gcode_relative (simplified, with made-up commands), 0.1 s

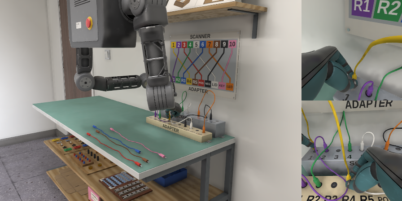R 432 59 67, 14 56 -82, 97 -25 0, 0, tips 15 37 124, 16 58 126, 7 45 64, -10 43 57. L 535 197 108, 40 -40 -82, -71 -71 1, 0, tips 15 -38 124, 16 -59 126, 7 -45 64, -10 -43 57. Base. Camera -510 -971 444, 60 77 -20, 79 -61 0

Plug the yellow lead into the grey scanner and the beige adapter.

T1 M100 (thumb) 0.0 1.0 -0.7
T1 M100 (index) 0.9 -2.0 -1.1
T2 M100 (thumb) 0.0 -1.9 -1.0
T2 M100 (index) 0.0 2.0 -1.1
T2 M100 (ring) 0.0 -1.0 -0.8
